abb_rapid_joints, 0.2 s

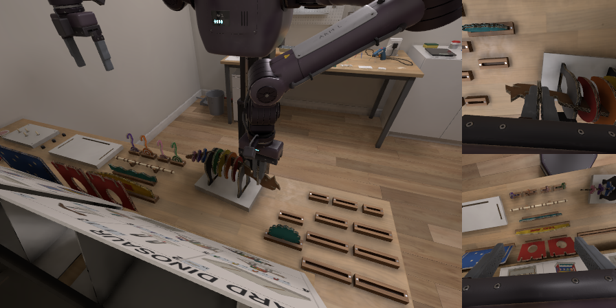R joints -17 134 24 119 -67 36 143, 412 -303 425, 0 0 -100, 0 100 0, 110. L joints 90 45 -122 115 -60 -14 -27, 370 186 140, 1 0 -100, -7 -100 0, 6. Torso joints 855. Base. Camera 798 323 586, -68 -36 -64, -43 90 -5
T_ROB_R: MoveAbsJ [-16.9,133.8,23.6,119.3,-67.1,35.6,142.7], vmax, fine, tool0;
T_ROB_R: g_MoveTo 110.0;
T_ROB_L: MoveAbsJ [90.0,45.3,-122.1,115.4,-60.0,-13.6,-27.5], vmax, fine, tool0;
T_ROB_L: g_MoveTo 5.9;
Set_torso [854.5];
Set_base [0.0,0.0,0.0];

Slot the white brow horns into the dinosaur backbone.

T_ROB_L: MoveAbsJ [90.0,45.4,-122.1,115.2,-60.0,-13.5,-27.6], vmax, fine, tool0;
T_ROB_L: g_MoveTo 20.9;
Set_base [0.1,0.0,0.0];
